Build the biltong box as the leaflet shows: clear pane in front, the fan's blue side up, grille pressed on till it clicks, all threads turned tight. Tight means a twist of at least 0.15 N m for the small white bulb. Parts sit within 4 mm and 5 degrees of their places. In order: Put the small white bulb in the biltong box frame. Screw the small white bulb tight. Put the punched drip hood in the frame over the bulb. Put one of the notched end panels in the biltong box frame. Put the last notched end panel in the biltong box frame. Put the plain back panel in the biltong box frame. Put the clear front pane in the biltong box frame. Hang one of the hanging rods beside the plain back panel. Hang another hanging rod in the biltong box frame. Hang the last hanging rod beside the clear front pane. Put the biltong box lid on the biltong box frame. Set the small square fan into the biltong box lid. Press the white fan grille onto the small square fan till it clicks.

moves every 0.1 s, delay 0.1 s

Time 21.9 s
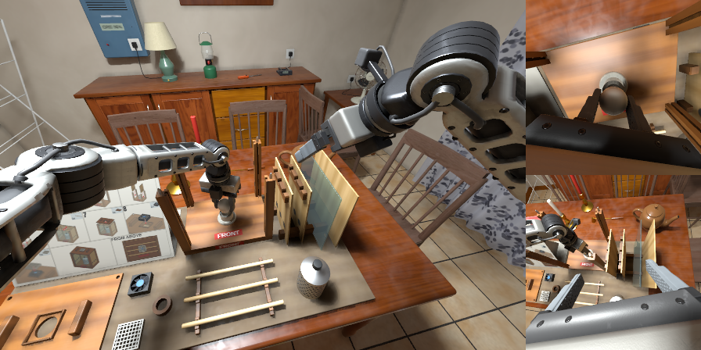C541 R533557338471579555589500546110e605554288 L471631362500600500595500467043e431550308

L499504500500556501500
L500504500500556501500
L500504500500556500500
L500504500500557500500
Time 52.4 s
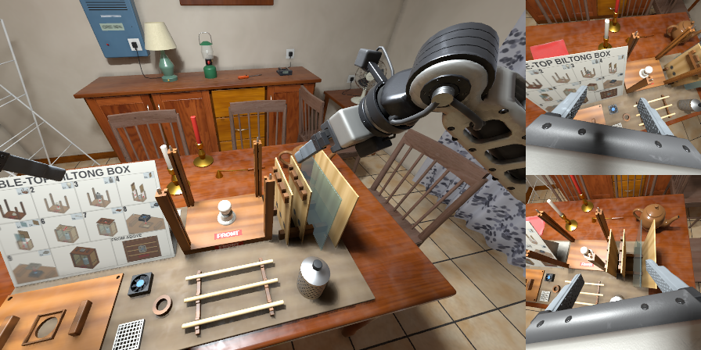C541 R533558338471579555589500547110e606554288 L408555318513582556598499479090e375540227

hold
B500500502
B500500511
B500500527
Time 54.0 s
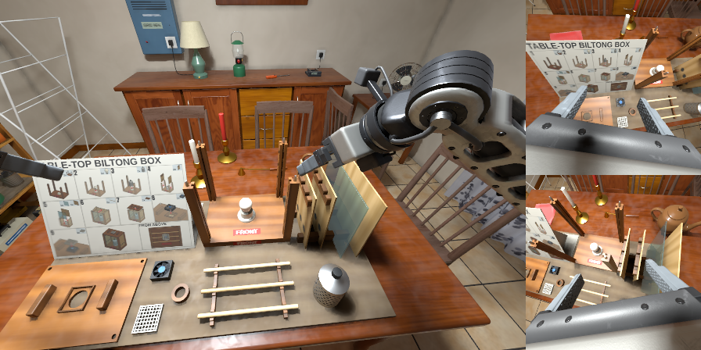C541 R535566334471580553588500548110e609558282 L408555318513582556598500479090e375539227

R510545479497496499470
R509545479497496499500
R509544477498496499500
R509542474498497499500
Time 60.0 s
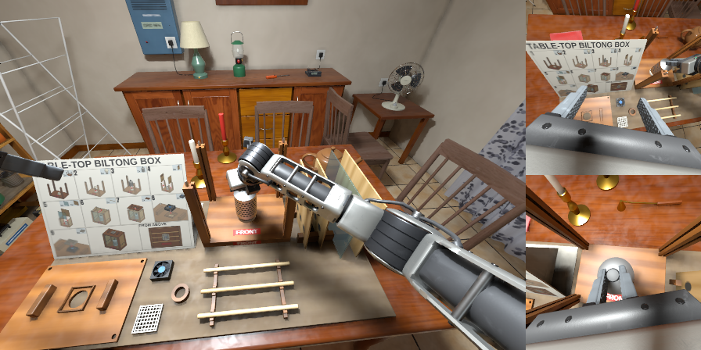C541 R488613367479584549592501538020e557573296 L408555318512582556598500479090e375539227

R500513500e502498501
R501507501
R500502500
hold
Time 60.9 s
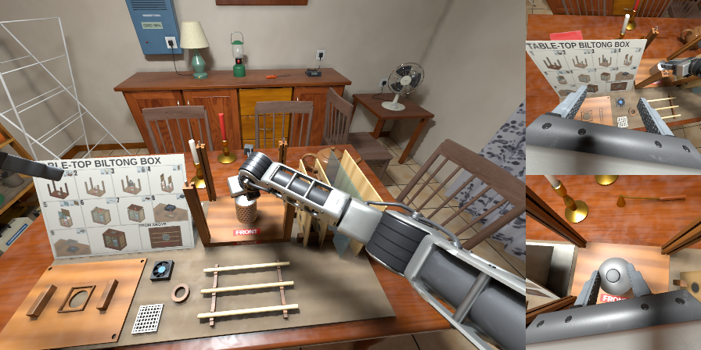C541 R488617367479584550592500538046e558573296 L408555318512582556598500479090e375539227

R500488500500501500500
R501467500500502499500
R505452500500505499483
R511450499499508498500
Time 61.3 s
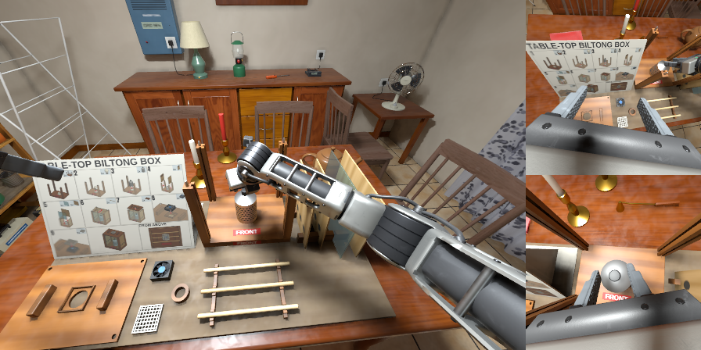C541 R488608367481584550593500536044e558571297 L408555318512582556598500479090e375539227

R521455497499510498500
R531461496500509499500
R539468495500508500500
R545476494500507500500
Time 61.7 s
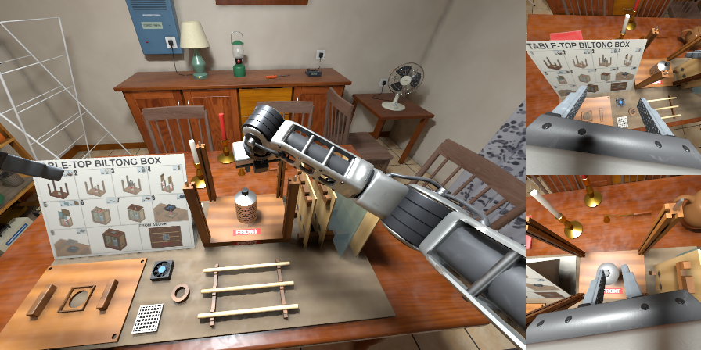C541 R499589365489584552597499524029e563564301 L408555318513582556598500478090e375539227

R549483493500506499500
R551487493500505499500
R551492493500505499500
R551499493501506499500
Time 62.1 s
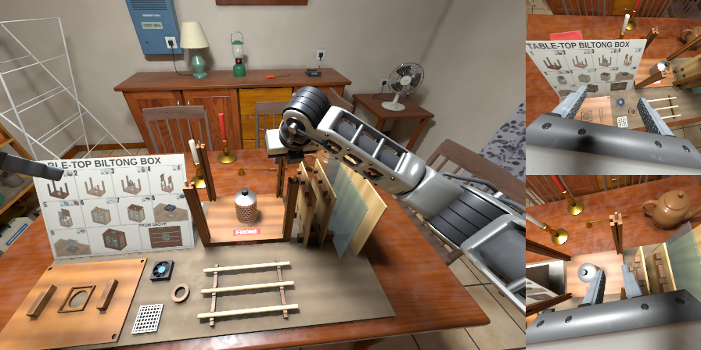C541 R520582362493584554599498515029e579562299 L408555318513582556598500478090e375539227

R539502494501505500500
R518501498
R504501500
hold
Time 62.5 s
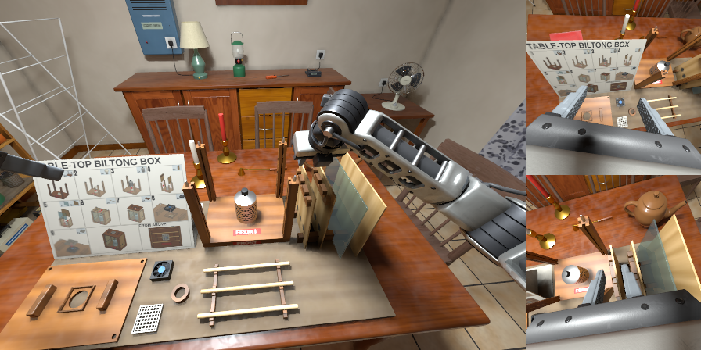C541 R533582360496584555599498510029e590563294 L408555318512582556598500479090e375539227

hold
R500515501499500499500
R500529501499501499500
R500531501
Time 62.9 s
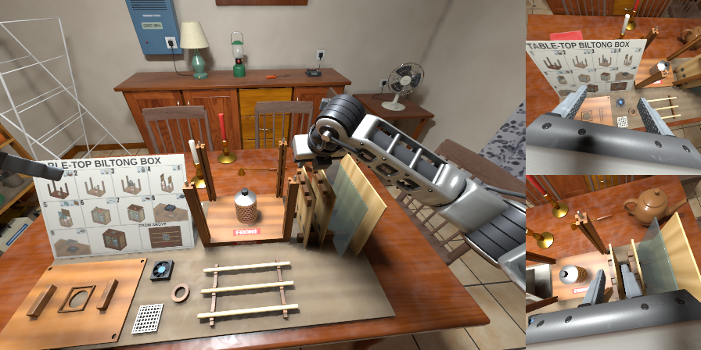C541 R533586361497584554599497510029e590564293 L408555318512582556598500479090e375539227

R501524500
R501514500
hold
hold
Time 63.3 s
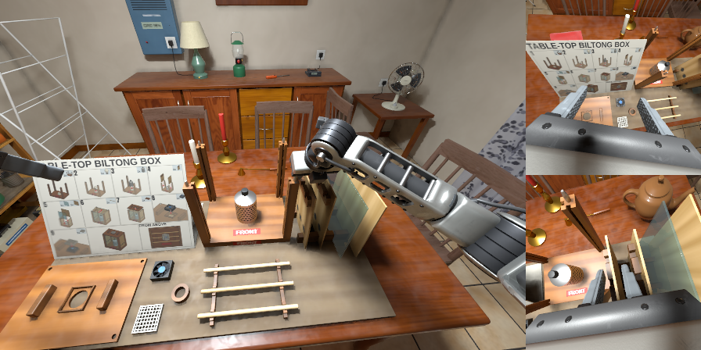C541 R533595361498584554600497509029e591568291 L408555318512582556598500479090e375539227

R500500499500500500470
hold
hold
hold
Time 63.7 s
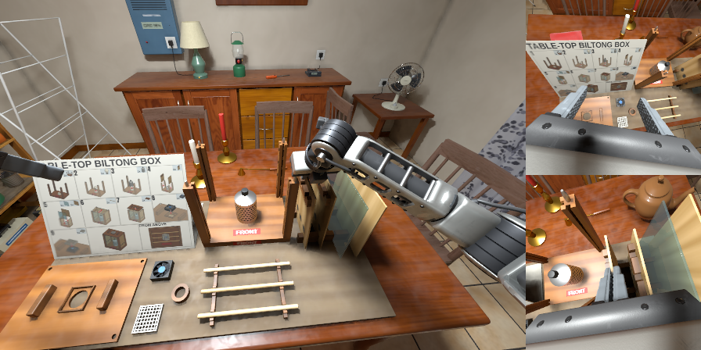C541 R533595361498584554600497509003e591568291 L408555318512582556598500479090e375539227

R500496500
R499477500
R498456501
R498446503e492478515
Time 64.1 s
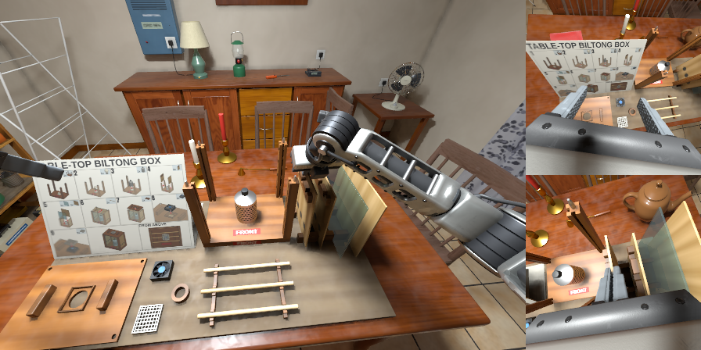C541 R533585361498584554600497509003e590564293 L408555318512582556598500479090e375539227

R499446505e491476515
R500447507e494467515
R501446509e496460514
R501446510
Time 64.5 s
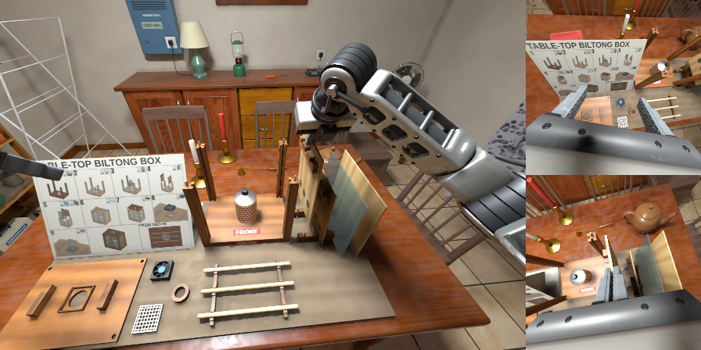C541 R533562364498584554600497509003e587550300 L408555318512582556598500479090e375539227

R502447509501500501500e494462509
R502447509e496457506
R503447509e491460505
R499447509e484460505
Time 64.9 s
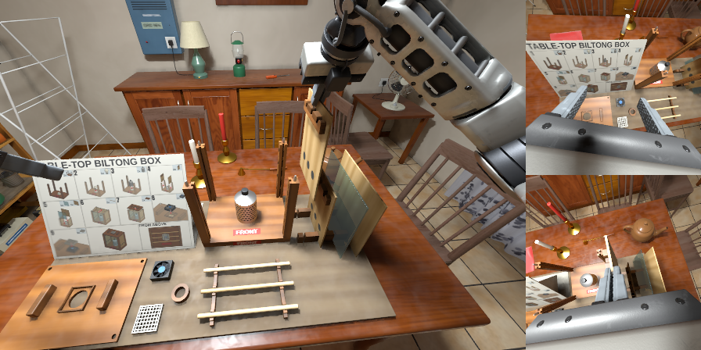C541 R534541367497584554600498509003e585537302 L408555318512582556598500479090e375539227

R494449509e481456503
R482454509500500501500e474458501
R471465507501501502500
R469489504501501501500
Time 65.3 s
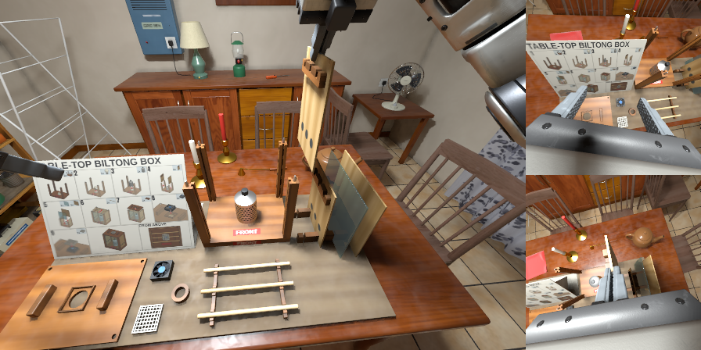C541 R528521371496584554600499509003e576519304 L408555318512582556598500479090e374539227

R476510502
R488513502
hold
hold
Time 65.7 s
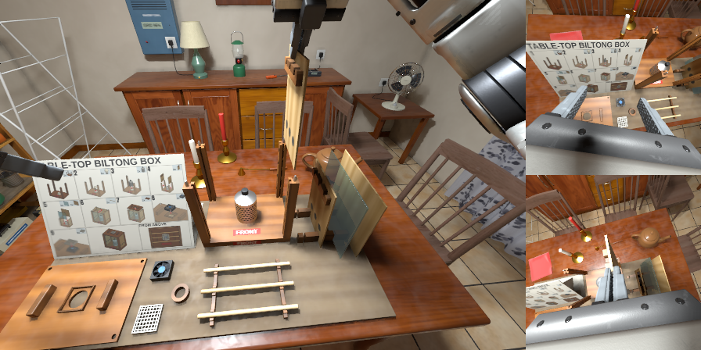C541 R520522372496584555600499508003e568517305 L408555318512582556598500479090e375539227

R500500499
hold
R500505499
R500509498
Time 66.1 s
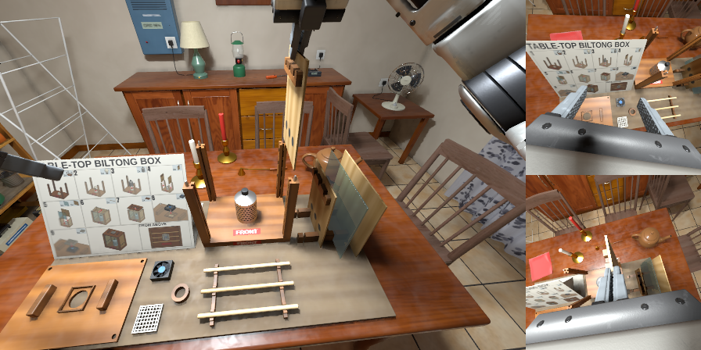C541 R520523372496584554600499508003e569518305 L408555318512582556598500479090e375539227

R500511498
R500510499
R499509500
R500507500
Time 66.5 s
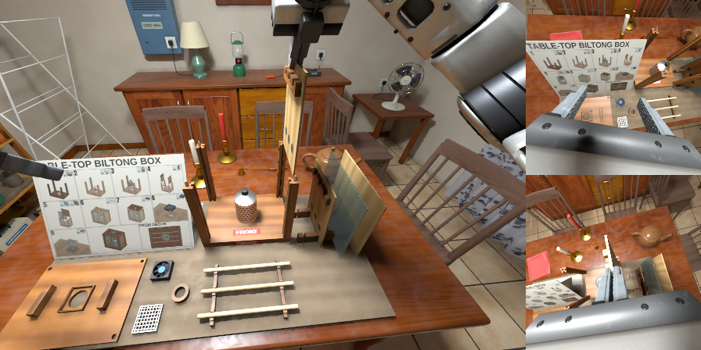C541 R520527371496584554600499508003e570520305 L408555318512582556598500479090e375539227

R500506500
R500505500
R500503500
hold
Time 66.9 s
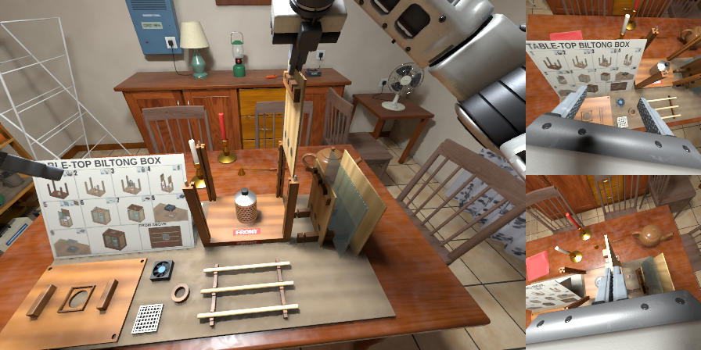C541 R520530371496584555600499508003e571522305 L408555318512582556598500479090e375539227

hold
hold
R501514500499500501500
R501528500
R501537501
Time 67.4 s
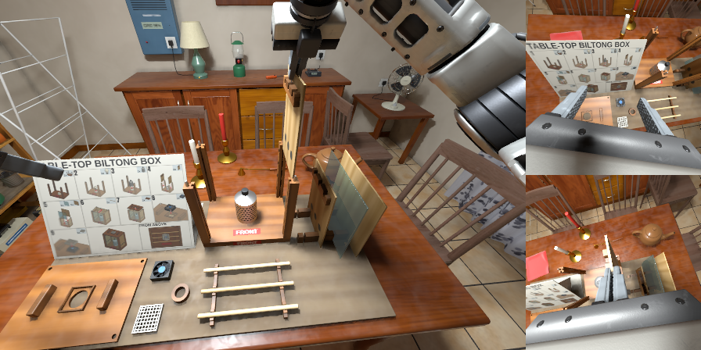C541 R520536371496584554600500508003e573526305 L408555318513582556598500479090e375539227

R501538501
R500541500499501500500
R500544500
R500548500
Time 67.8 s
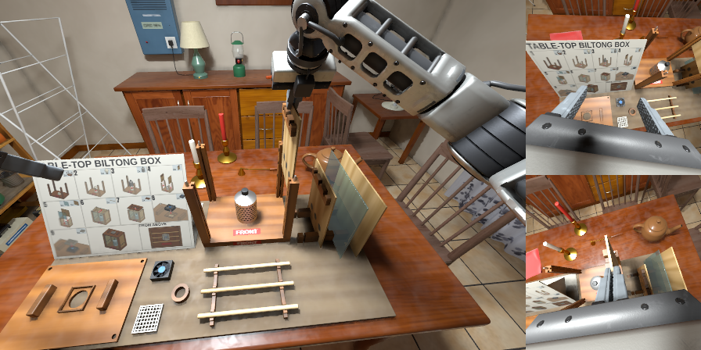C541 R520551372496584554600500507003e576534305 L408555318513582556598500479090e375539227

R500550500
R500550499
R500548499
R500543499
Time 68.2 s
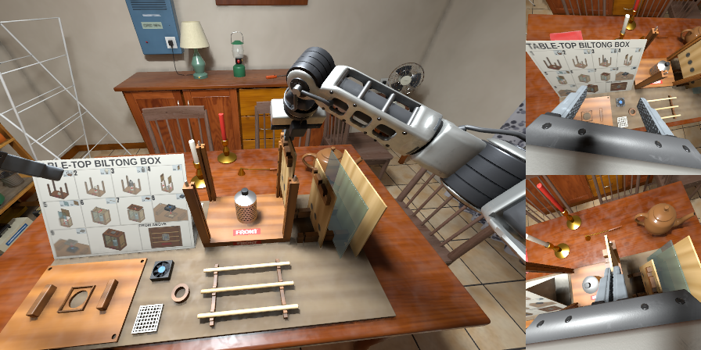C541 R520573372496584554600500507003e579546303 L408555318512582556598500479090e375539227

R500537500
R500527500
R500517500
R500508500
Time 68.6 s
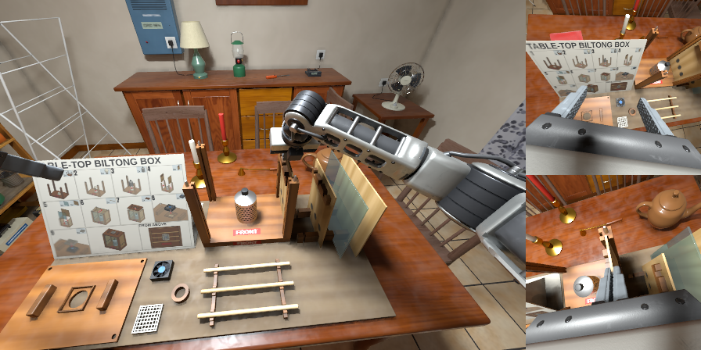C541 R520587372496584554600500507003e580554301 L408555318512582556598500479090e375539227

hold
hold
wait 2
R500501499500500500523
hold
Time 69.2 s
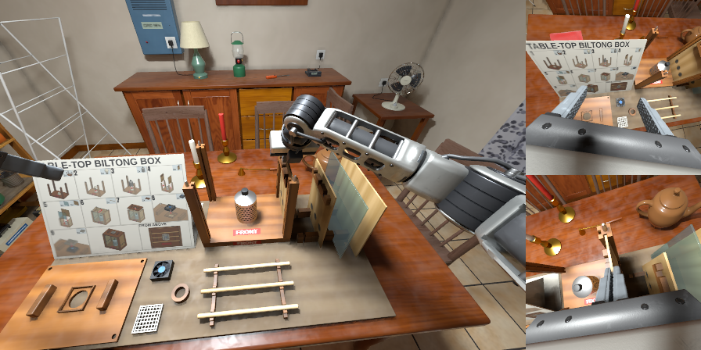C541 R520588372496584554600500507003e580554301 L408555318512582556598500479090e375539227

R500500500
hold
R500489500500499500500
R500471500500498500500
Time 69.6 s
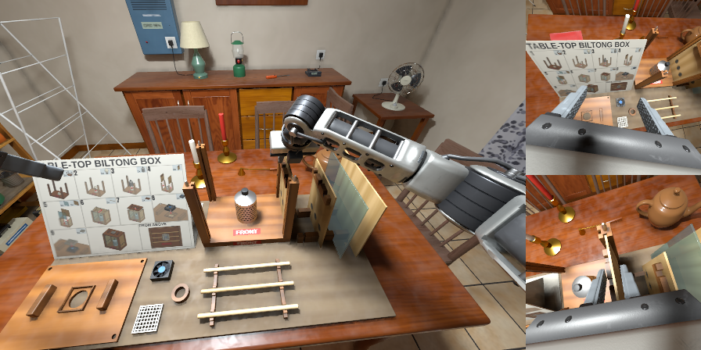C541 R520588372496584554600500507026e581554301 L408555318512582556598500479090e375539227

R500466500500493499500
R500479499500487498500
R502493498500483497500
R503498497501481497500
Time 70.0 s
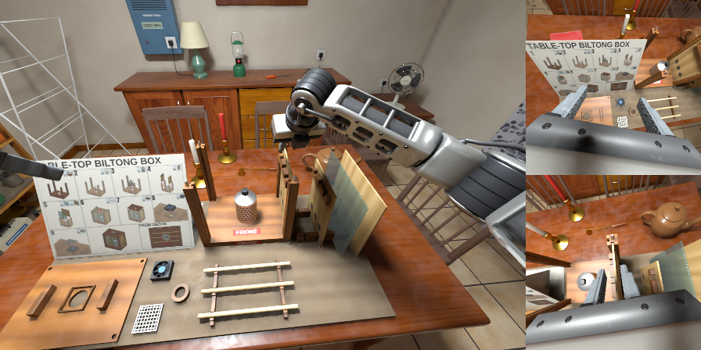C541 R520578371490584553598498521026e582549302 L408555318513582556598500479090e375539227

R504498496501481497500
R506499495500481497500
R508500494500481497500
R510501492500481497500
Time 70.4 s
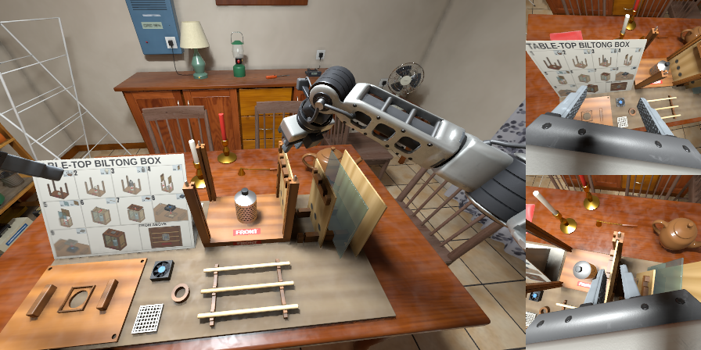C541 R522577369479585549587493548026e588549300 L408555318513582556598500479090e375539227

R512503491499482497500
R513504490499482497500
R514504489499481497500
R514504489499481497500
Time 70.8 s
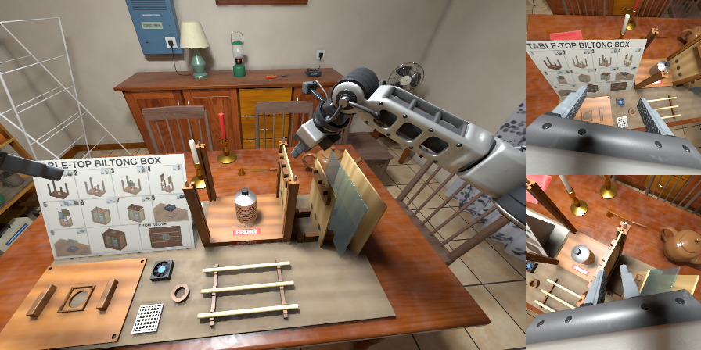C541 R529578365470586540568490573026e597549295 L408555318513582556598500479090e375539227

R515505489499481497503
R515506488499481497500
R515506488499481498500
R514506488499482498500
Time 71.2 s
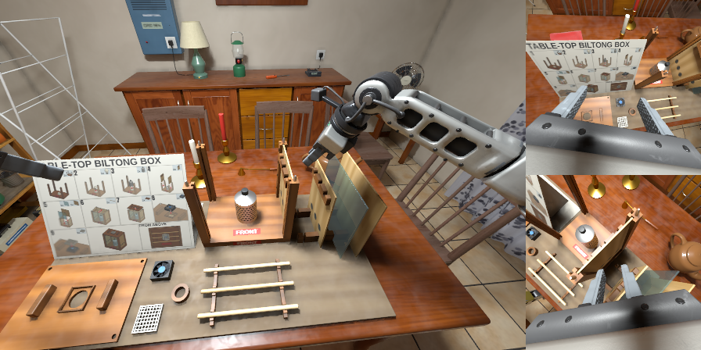C541 R534580360464588531547488587029e601549292 L408555318513582556598500479090e375539227

R514505489499482497500
R513505490499481497500
R513505490499481497500
R513505489499481497500
